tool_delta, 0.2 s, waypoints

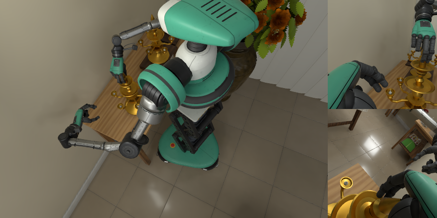R -322 958 695, 0 100 0, -17 0 -99, 37, tips 15 20 125, 23 73 125, 6 73 126, -10 40 66, -22 39 60. L -468 967 476, 56 67 48, 35 34 -87, 43, tips 15 -17 124, 24 -76 126, 7 -75 126, -10 -40 66, -21 -39 60. Base. Camera 2022, -8 89 44, 100 9 0

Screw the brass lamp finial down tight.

R500501500499500467500t500500500r500500500l501500500 L500500500500500500501t500500500i500500500r500500500l500500500 B500500500
